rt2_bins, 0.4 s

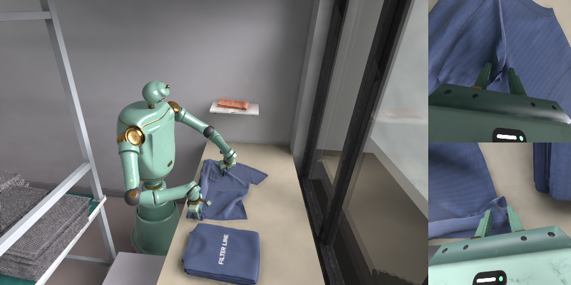R 455 -246 836, 7 20 -98, 11 -98 -19, 33. L 464 227 833, -26 35 -90, 80 60 0, 37. Base. Camera 896 -1243 1877, -29 83 -47, 94 33 1

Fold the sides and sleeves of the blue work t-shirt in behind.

0 128 129 123 124 127 128 179 126 130 122 128 128 128 175 128 128 128
